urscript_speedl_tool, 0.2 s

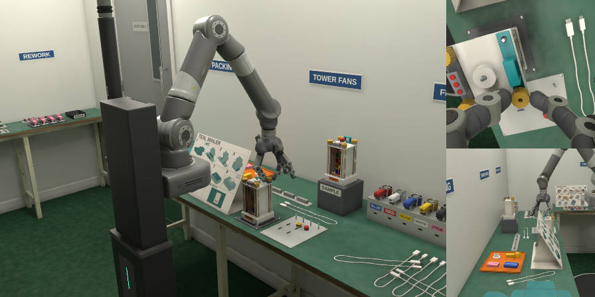R 163 683 1727, 0 100 0, 93 0 37, 20, tips 0 -23 176, 30 95 176, 0 21 178, -30 96 176. Base. Camera 881, -1 31 95, 100 4 0

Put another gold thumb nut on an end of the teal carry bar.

speedl(in_tool([0.001, -0.002, -0.001, 0.00, 0.00, -1.92]), a=5)
rq_move(214)
set_thumb([0.000, -0.006, 0.000])
set_index([0.000, 0.000, 0.000])
set_middle([0.000, 0.005, 0.000])
set_ring([0.000, 0.000, 0.000])
set_base([0.000, 0.000, 0.00])
